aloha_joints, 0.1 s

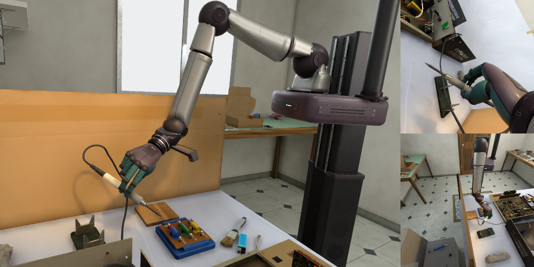R joints -4 74 2 88 -53 -47 -19, 628 177 159, 54 11 -83, 24 93 28, 14, tips 16 32 124, 25 61 125, 7 60 125, -10 43 56, -22 42 51. Torso joints 869. Base. Camera 552 877 465, -15 -97 -20, -99 14 7
[-0.066, 1.297, 0.040, 1.543, -0.920, -0.820, -0.335, 0.14, 0.016, 0.032, 0.124, 0.025, 0.061, 0.125, 0.007, 0.060, 0.125, -0.010, 0.043, 0.056, -0.022, 0.042, 0.051, 0.869, 0.000, 0.000, 0.000]

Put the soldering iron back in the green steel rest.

[-0.034, 1.355, 0.096, 1.473, -0.851, -0.819, -0.246, 0.00, 0.018, 0.059, 0.113, 0.021, 0.047, 0.120, 0.005, 0.048, 0.119, -0.010, 0.042, 0.056, -0.021, 0.042, 0.051, 0.869, 0.000, 0.000, 0.000]
